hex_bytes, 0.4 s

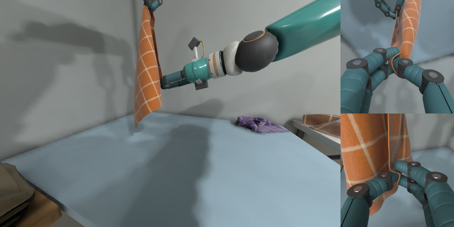R -20 0 377, -82 25 52, 54 0 84, 0, tips 0 -4 146, 12 4 147, -12 4 147. L -57 -210 380, -5 98 18, -77 7 -64, 0, tips 0 -3 143, 12 -5 147, -12 -3 146. Base. Head -5 15. Camera 189, 0 26 97, 100 0 0

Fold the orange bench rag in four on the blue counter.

80B81F7D38357A17E8FFF8008008008008008008008008007FF8068107E780589EFFF800800800800800800800800800800800800800800
